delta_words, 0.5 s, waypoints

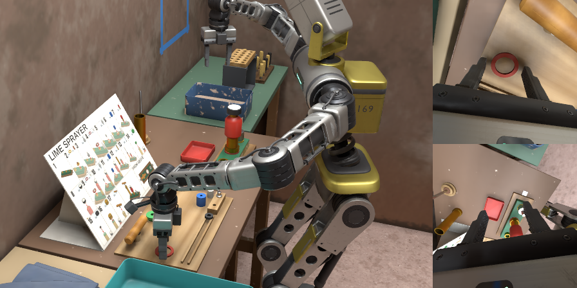R 30 729 1968, 0 100 0, 96 0 27, 64. L -102 993 1283, 0 100 0, 0 0 100, 64. Base. Camera 1021, 2 47 88, 100 -4 0

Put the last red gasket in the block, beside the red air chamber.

R right 0 L down 6 cw 1 close 19 B500500500
